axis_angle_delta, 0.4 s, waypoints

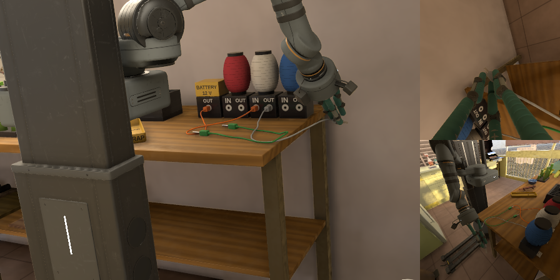R 525 -371 823, 69 -9 -72, -69 -39 -61, 19. Base. Camera -817 -718 1127, 85 48 -24, 47 -88 -10

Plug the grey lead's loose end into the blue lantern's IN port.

position: 1.6 5.9 2.8; rotation: -0.63 -0.32 0.71 17.5; gripper: 0.0
base: 0.0 0.0 0.0
